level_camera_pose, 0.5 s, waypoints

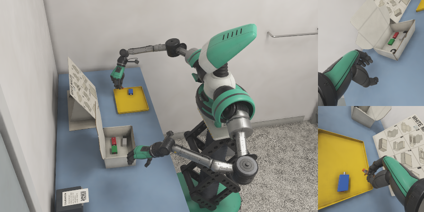R -223 1230 1763, -1 100 0, -39 0 -92, 6, tips 15 38 123, 22 59 125, 7 59 124, -10 41 57, -21 41 52. L -54 1148 1027, -16 99 7, 92 17 -36, 52, tips 15 -13 124, 21 -80 125, 4 -80 125, -13 -81 121, -28 -83 109. Base. Camera 2150, 2 62 79, 100 -3 0
R444808691499600500461500408006t500500500i500500500m500500500r500500500l500500500 L487787507484599507592517464052t500500500i500500500m500500500r500500500l500500500 B500500500

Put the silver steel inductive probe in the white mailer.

R445806684499600500460500408000t502522490i499486494m498490495
